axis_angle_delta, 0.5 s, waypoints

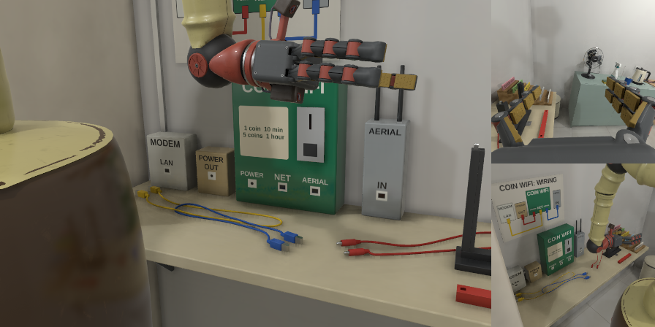R 314 -396 315, -34 -94 -7, -93 32 20, 132. Camera -227 -362 350, 93 27 -25, 27 -96 -3

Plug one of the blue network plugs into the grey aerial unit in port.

position: 0.2 0.2 -9.7; rotation: 0.02 -0.99 -0.14 1.6; gripper: 13.2
